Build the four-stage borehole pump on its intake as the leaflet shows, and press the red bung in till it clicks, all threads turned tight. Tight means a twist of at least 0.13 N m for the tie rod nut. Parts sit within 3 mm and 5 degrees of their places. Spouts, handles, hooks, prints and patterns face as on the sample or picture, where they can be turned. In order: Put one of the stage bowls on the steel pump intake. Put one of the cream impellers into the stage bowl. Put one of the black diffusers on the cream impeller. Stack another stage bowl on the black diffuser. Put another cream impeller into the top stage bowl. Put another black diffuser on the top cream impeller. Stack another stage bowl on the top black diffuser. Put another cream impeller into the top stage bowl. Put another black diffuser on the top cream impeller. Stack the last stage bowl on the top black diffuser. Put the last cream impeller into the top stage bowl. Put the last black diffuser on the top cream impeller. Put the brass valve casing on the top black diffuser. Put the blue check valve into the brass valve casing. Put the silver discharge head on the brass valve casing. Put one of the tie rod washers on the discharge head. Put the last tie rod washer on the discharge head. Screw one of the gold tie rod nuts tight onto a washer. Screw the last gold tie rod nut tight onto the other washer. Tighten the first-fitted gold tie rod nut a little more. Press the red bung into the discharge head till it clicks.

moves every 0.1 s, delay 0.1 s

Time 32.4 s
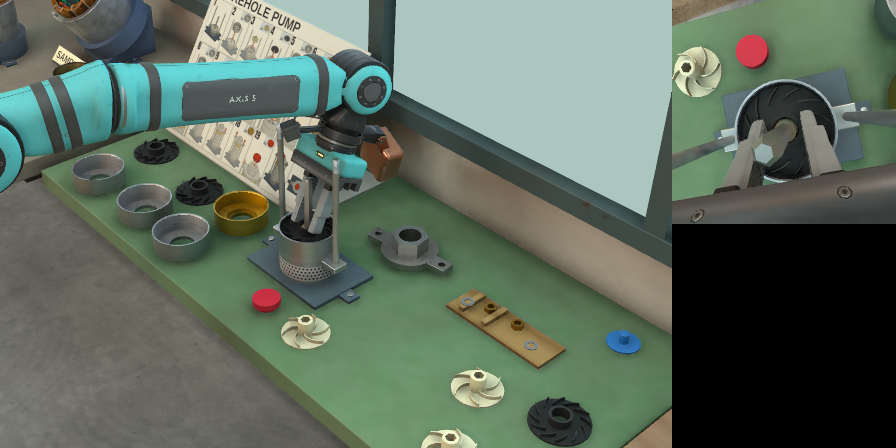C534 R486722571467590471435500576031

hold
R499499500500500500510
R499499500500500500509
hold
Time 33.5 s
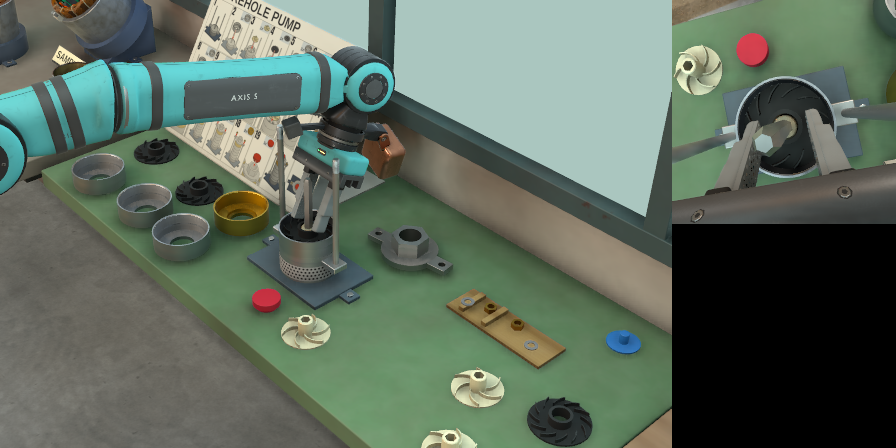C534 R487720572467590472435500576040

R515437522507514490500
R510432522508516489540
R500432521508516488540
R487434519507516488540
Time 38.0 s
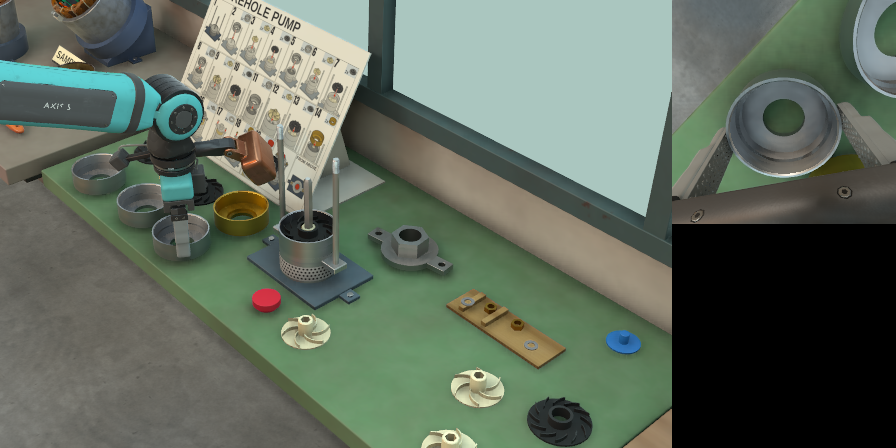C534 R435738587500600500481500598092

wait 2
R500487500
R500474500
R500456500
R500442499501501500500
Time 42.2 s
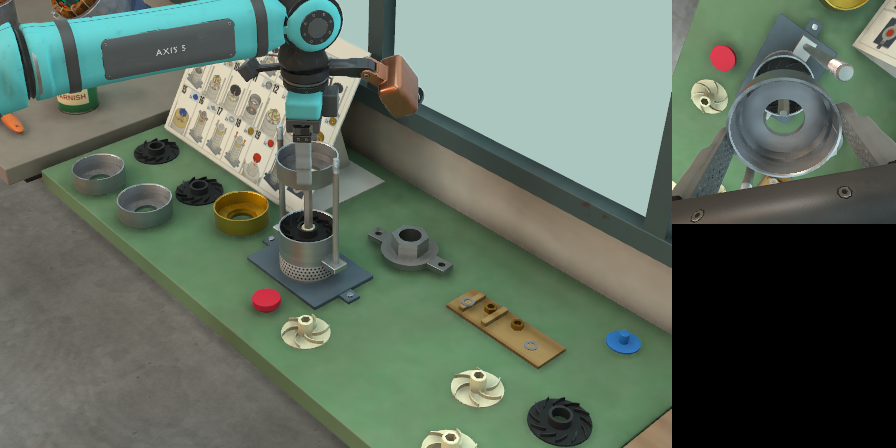C534 R487696572500600500507500600091

R499542500
R499544500
R498539500
R498532500
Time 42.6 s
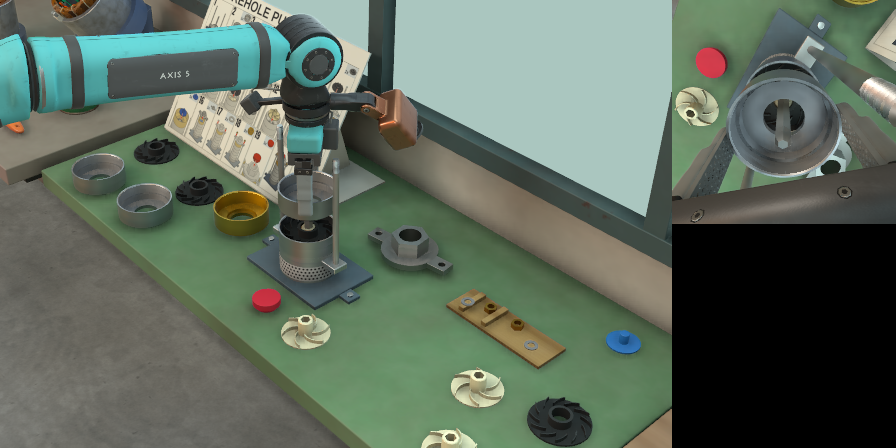C534 R488710572500600500507500600091

R498522500
R499513500
R499506500
hold
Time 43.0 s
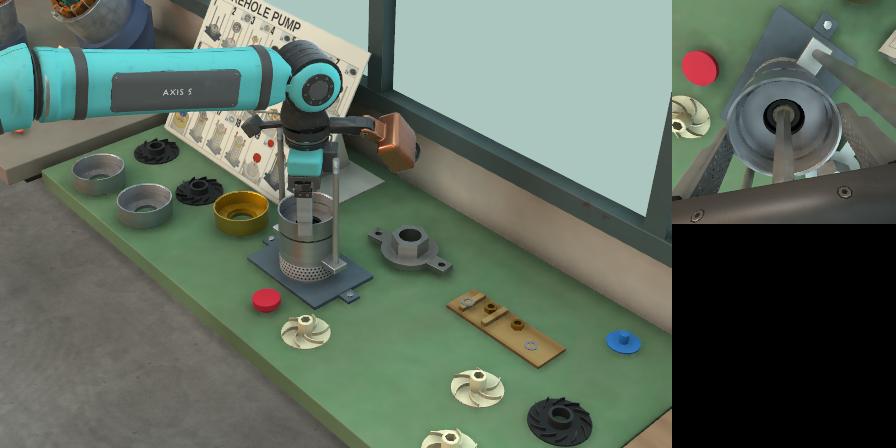C534 R487718572500600500507500600091

hold
hold
R499499501500500500510
R499499501500500500508
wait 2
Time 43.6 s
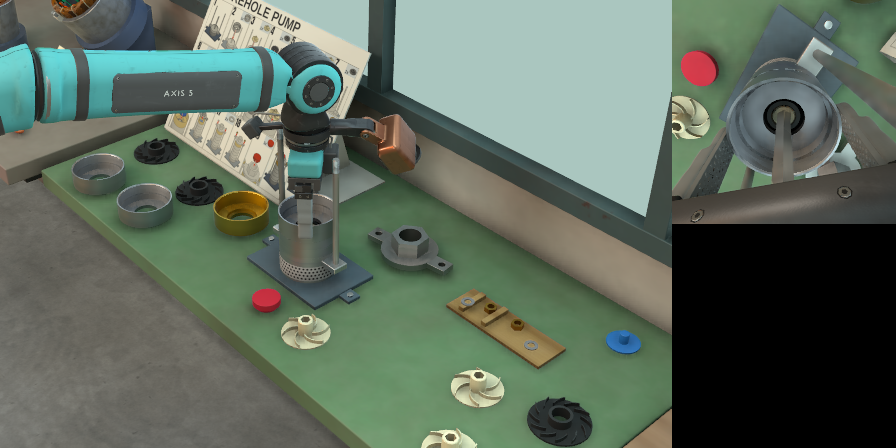C534 R488718572500600500507500600091

hold
hold
hold
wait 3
R498487500
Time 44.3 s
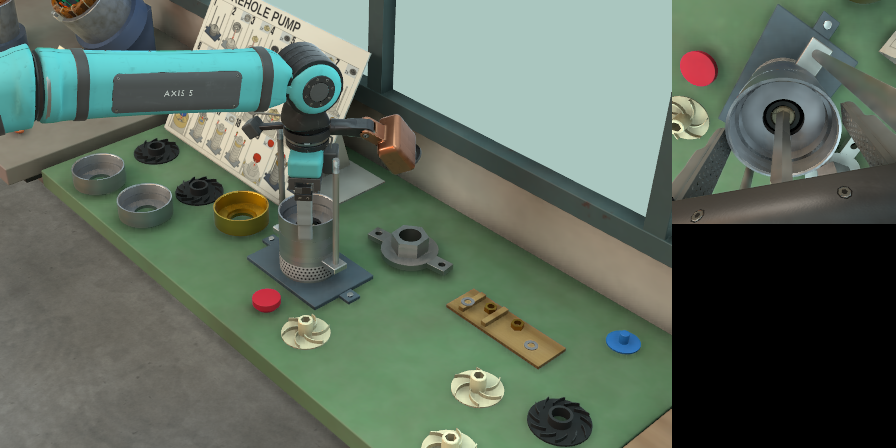C534 R488718572500600500507500600099

R498474499
R498455499
R497445496500501500500
R493446484
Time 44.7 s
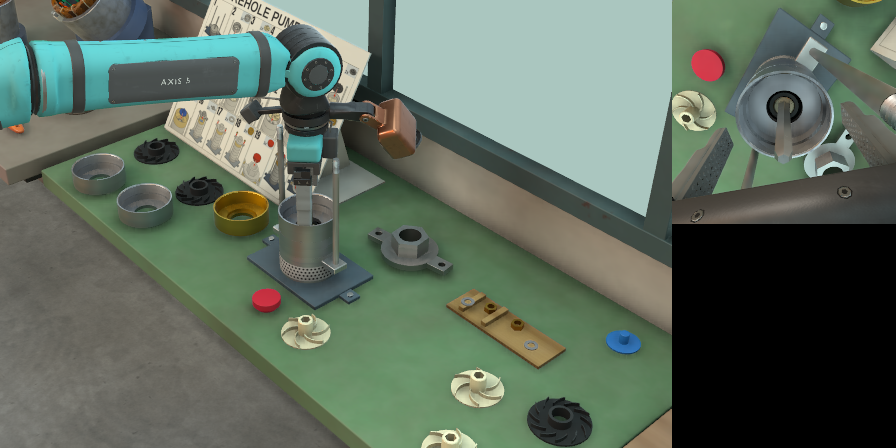C534 R487710571500600500507500600099

R486456468500501500460
R481472452500501500460
R479486441500501500460
R482499436500501500471
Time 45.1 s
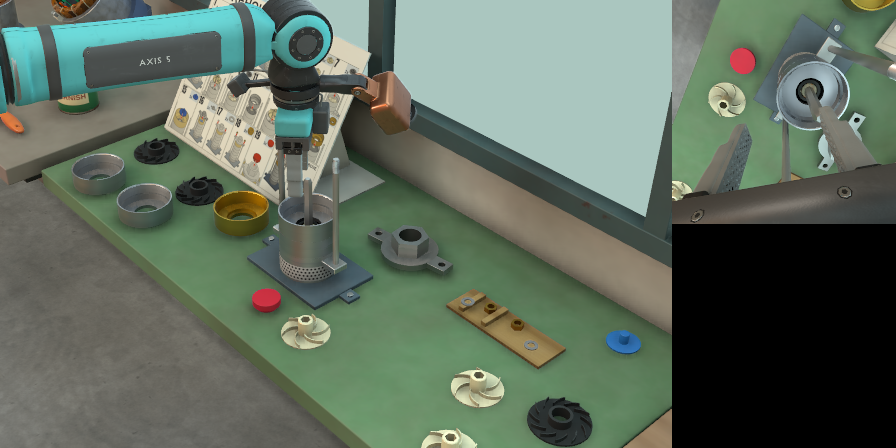C534 R483696561500600500508500600052

R486507434
R493512433500502500500
R499516434
R508519435
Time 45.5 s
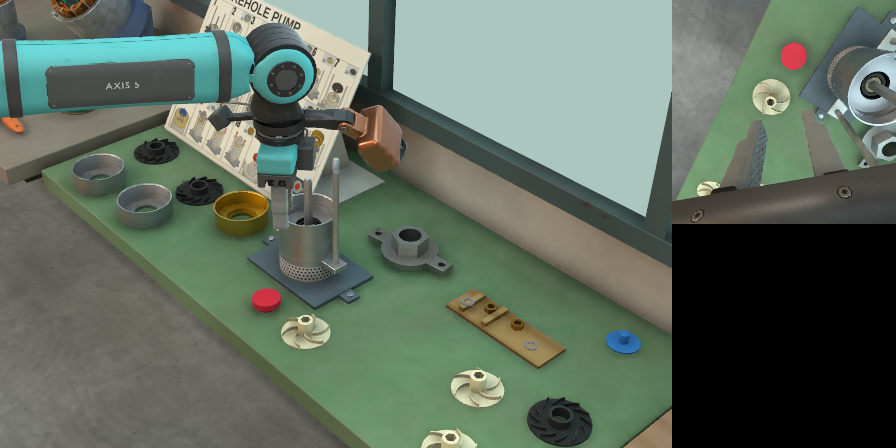C534 R480699539500600501510499600034

R514521437499501500500
R521522440
R528522443499501499500
R534522446499501499500
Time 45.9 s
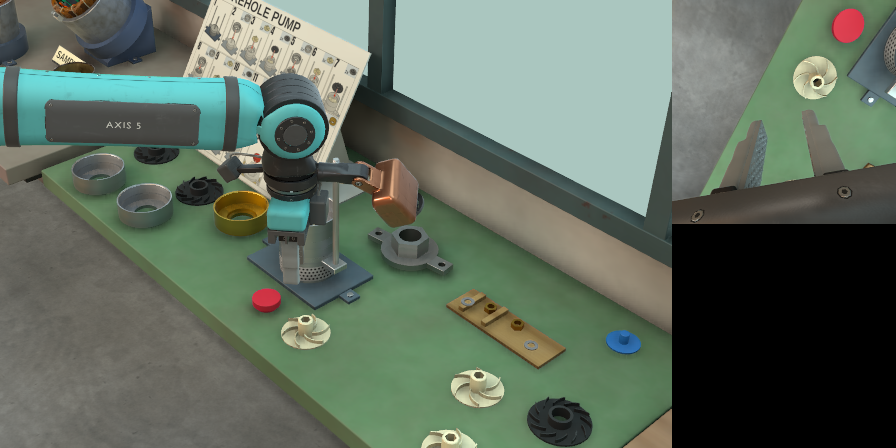C534 R485706518500600501511499599034

R539523449499502500500
R542523452
R545523455
R548522458500501499500
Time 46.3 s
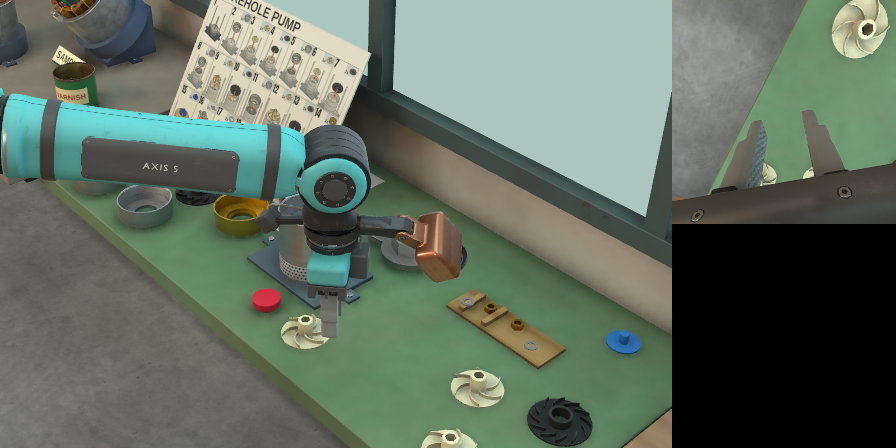C534 R499714501499600500512500599034

R550522460
R552523461500501499500
R552523464
R552523466499502500500
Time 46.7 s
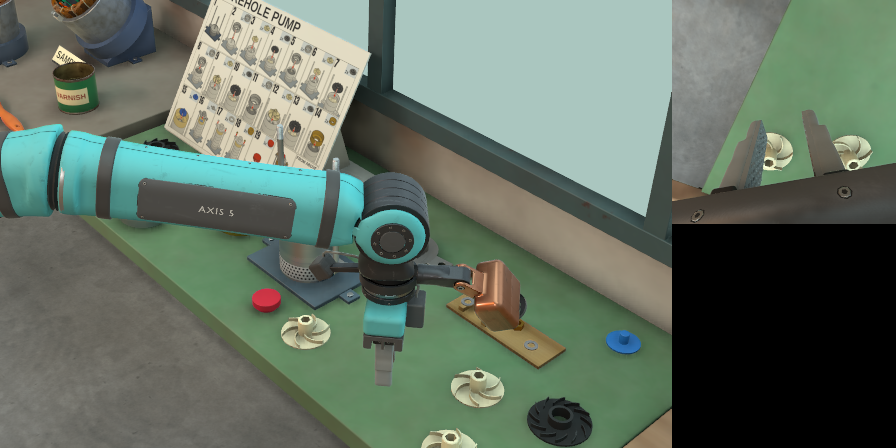C534 R516722488500600500514500599034

R549522470
R540519475
R528515482
R515509490500500499500
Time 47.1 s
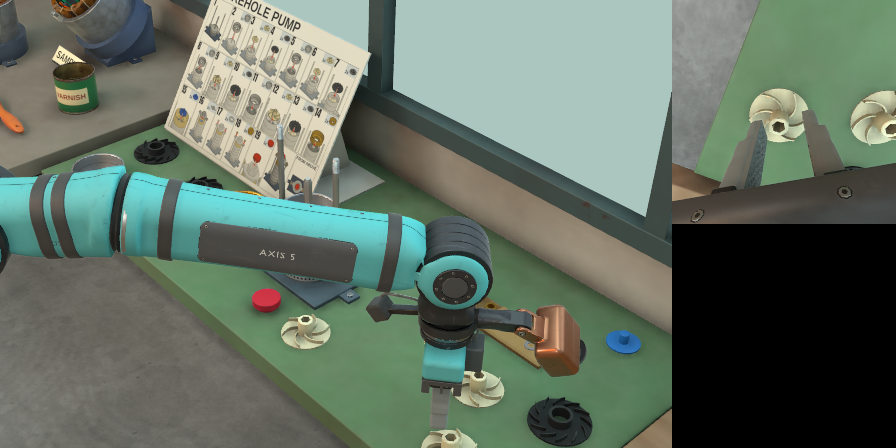C534 R532730478499600500515500599034

hold
hold
hold
hold
R499504499500502500500
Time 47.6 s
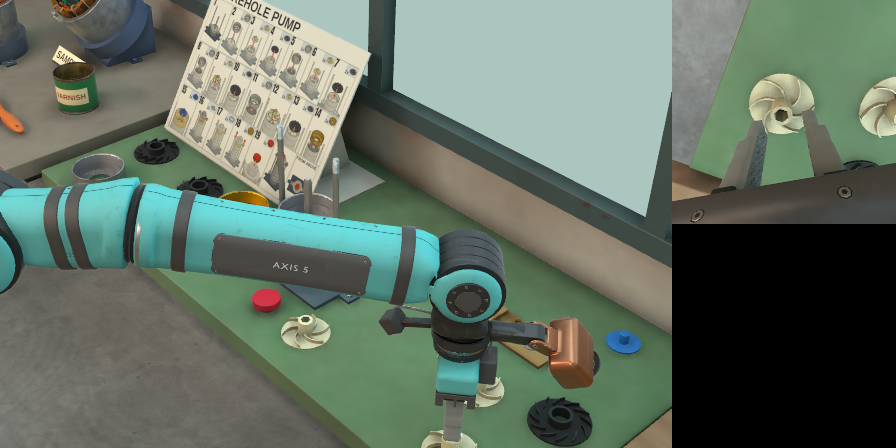C534 R535732476500600500515500599034

R498509499500504500500
R498514498500504500500
R498515499500503500500
R498514499
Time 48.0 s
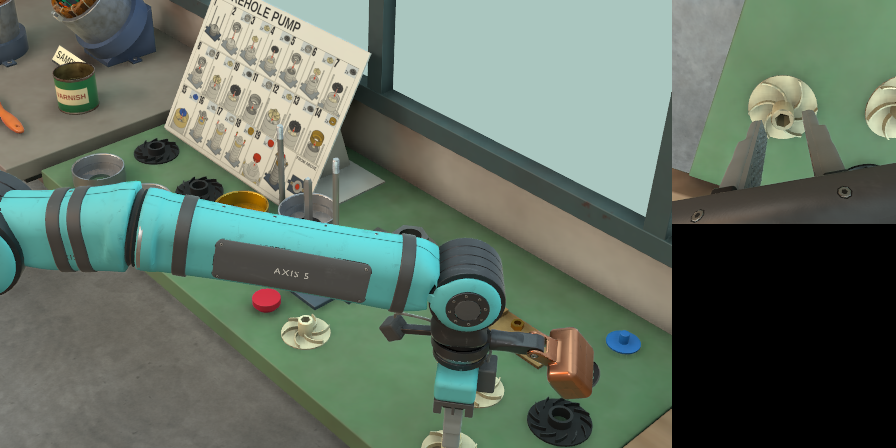C534 R534735476500600500519500598034

R499512500
R499508500
hold
hold
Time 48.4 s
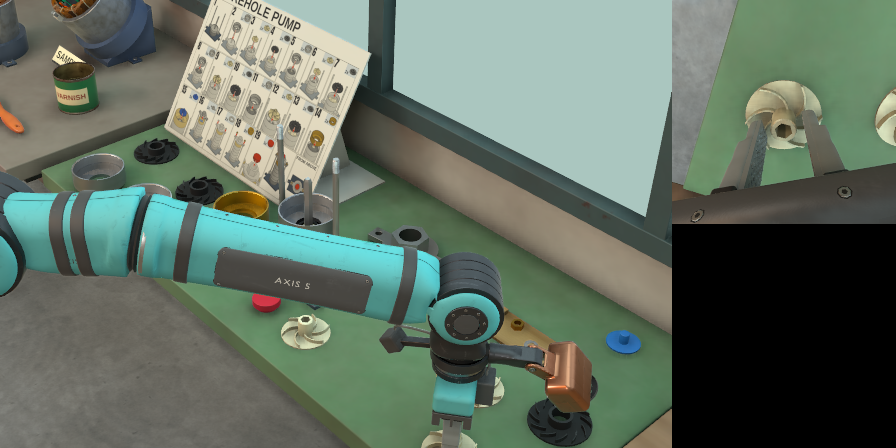C534 R534740476500600500520500598034

R498498500500500500480
hold
hold
hold
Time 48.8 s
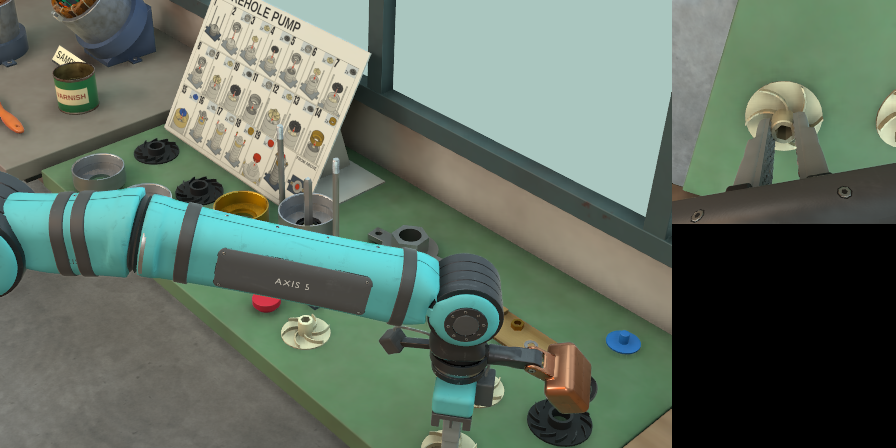C534 R534740476500600500520500598019

hold
R499498500500500499494
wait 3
R498489502500501500500
R496478506500503500500
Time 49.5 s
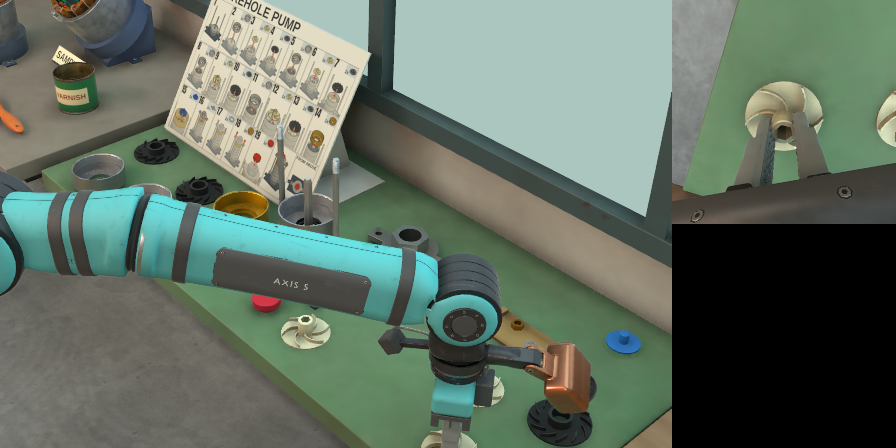C534 R534740476500600500520500598018

R491465518500507500500
R484456530500512500500
R480452541500515500500
R477450546500517500500
